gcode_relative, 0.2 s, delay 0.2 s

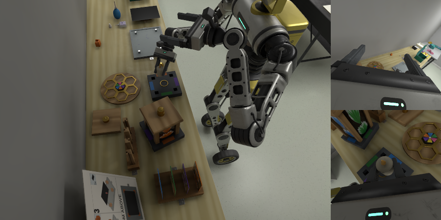R 450 -81 110, 43 63 -65, 83 -56 1, 35. L 422 107 525, 77 -63 -15, -62 -78 6, 110. Base. Camera 543 707 972, -8 -53 -84, -99 16 -1

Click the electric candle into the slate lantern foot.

T1 G91 G1 X-2.2 Y3.7 Z-1.7 A0.0 B0.1 C0.6 S25.4
